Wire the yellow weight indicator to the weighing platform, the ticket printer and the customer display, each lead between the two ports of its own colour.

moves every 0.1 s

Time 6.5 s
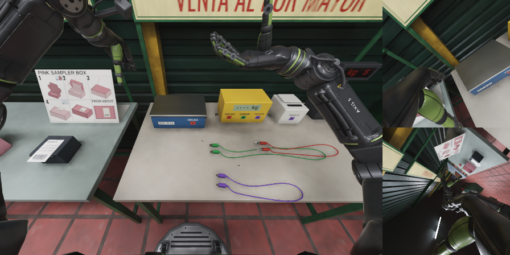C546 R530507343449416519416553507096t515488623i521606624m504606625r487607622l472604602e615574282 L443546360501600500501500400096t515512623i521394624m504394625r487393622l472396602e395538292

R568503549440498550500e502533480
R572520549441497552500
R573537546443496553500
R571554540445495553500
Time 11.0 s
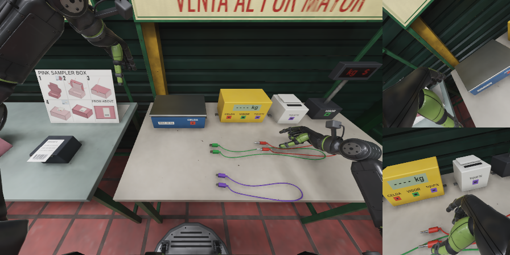C545 R606613346436571530542501591052t515500624i515590626m506544574r490540566l478539559e619602236 L443546360501600500501500400096t515512623i521394624m504394625r487393622l472396602e394538292

R499506510500478500500t500513500i500489500
R497511509500479500500t500513500i500487500
R493518506500485500500t500511500i500489500
R489522503500491500500t500510500i500489500
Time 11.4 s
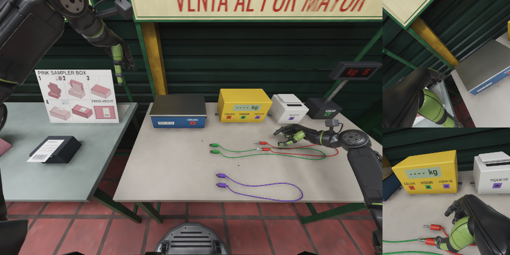C546 R604618349430571510515501599030t515515624i515576625m506544574r490540566l478539559e618600247 L443547360501600500501500400096t515512623i521394624m504394625r487393622l472396602e394538292

R489520500t500509500i500495500
R492514499501499500500t500499500
R496507499t501510498i501486497m500500499r500500499l501500499
R498502499t500501500i500497500m500499500r501500500l501500500
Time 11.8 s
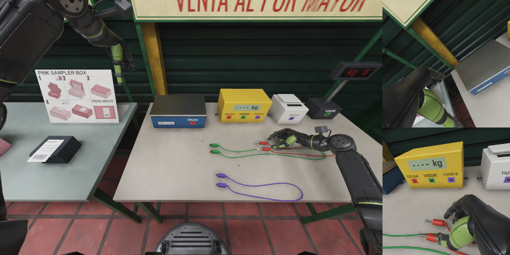C546 R601625349430571508511500599020t515522624i516568625m506544574r490540566l479539559e616603248 L443546360501600500501500400096t515512623i521394624m504394625r487393622l472396602e394538292

Rt501513497i501489497m500500499r500500498l500500499
Rt499499501i499506501m500500501r500500501l500500501
R499498500
R497500502r500500501
